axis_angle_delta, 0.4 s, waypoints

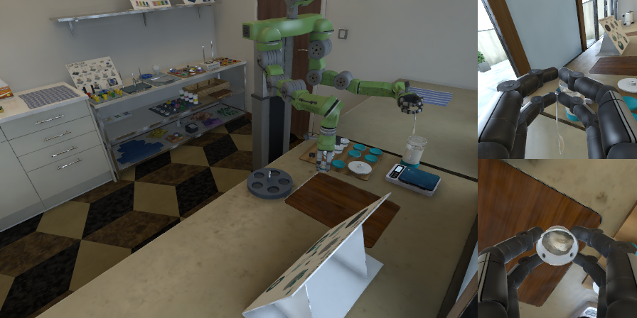R 667 -379 101, 0 -1 -100, -63 77 -1, 32, tips 19 -24 146, 18 24 146, -18 24 146, -18 -24 146. L 710 184 217, 72 -69 0, -67 -70 -26, 0, tips 18 7 146, 18 -6 146, -18 -7 146, -18 8 147. Base. Camera 1286 -1182 759, -71 45 -54, 56 83 -5

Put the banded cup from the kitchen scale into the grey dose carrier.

right position: 0.0 -0.1 0.0; rotation: 0.48 0.24 -0.84 0.3; gripper: 1.7; thumb: 0.0 0.4 -0.2; index: 0.2 -0.6 -0.1; middle: 0.2 -0.7 -0.2; ring: 0.2 0.7 -0.2
left position: 0.0 0.0 0.1; thumb: 0.0 -0.1 -0.1; index: 0.0 0.2 -0.1; middle: 0.0 0.4 -0.2; ring: 0.0 -0.4 -0.3
base: -0.5 1.2 -2.7
